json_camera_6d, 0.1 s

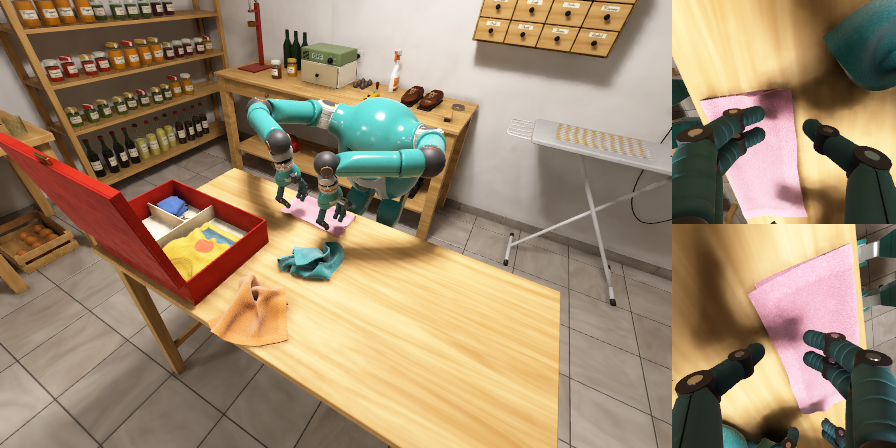R -147 -83 1110, 10 68 73, 73 -54 41, 36, tips 0 -27 145, 12 26 146, -12 26 146. L -12 -8 1049, 6 67 74, -68 57 -46, 36, tips 0 27 146, 12 -26 146, -12 -26 146. Base. Camera 714, 5 -78 -63
{"right": {"position": [-0.147, -0.083, 1.110], "rotation": [-0.672, -0.493, 0.552, 0.734, -0.542, 0.409], "gripper": 0.036, "thumb": [0.000, -0.027, 0.145], "index": [0.012, 0.026, 0.146], "middle": [-0.012, 0.026, 0.146]}, "left": {"position": [-0.012, -0.008, 1.049], "rotation": [0.733, 0.472, -0.490, -0.677, 0.571, -0.464], "gripper": 0.036, "thumb": [0.000, 0.027, 0.146], "index": [0.012, -0.026, 0.146], "middle": [-0.012, -0.026, 0.146]}, "base": [0.000, 0.000, 0.000]}

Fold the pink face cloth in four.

{"right": {"position": [-0.134, -0.085, 1.109], "rotation": [-0.598, -0.528, 0.603, 0.797, -0.475, 0.374], "gripper": 0.036, "thumb": [0.000, -0.027, 0.145], "index": [0.012, 0.026, 0.146], "middle": [-0.012, 0.026, 0.146]}, "left": {"position": [-0.010, -0.011, 1.048], "rotation": [0.670, 0.521, -0.529, -0.741, 0.513, -0.432], "gripper": 0.036, "thumb": [0.000, 0.027, 0.146], "index": [0.012, -0.026, 0.146], "middle": [-0.012, -0.026, 0.146]}, "base": [0.000, 0.000, 0.000]}
